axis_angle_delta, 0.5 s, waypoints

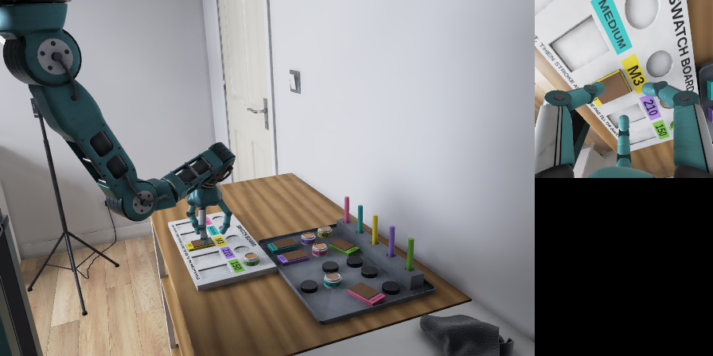R 391 235 59, 1 -1 -100, 57 -82 1, 64, tips 0 -41 152, 34 20 152, -35 20 152. Base. Camera 170 -941 618, 31 89 -32, 94 -34 -6

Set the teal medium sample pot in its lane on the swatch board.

position: 8.4 -11.3 2.5; rotation: 0.01 0.01 -1.00 34.6; gripper: 6.6; thumb: 0.0 -0.1 0.0; index: 0.1 0.1 0.0; middle: -0.1 0.1 0.0
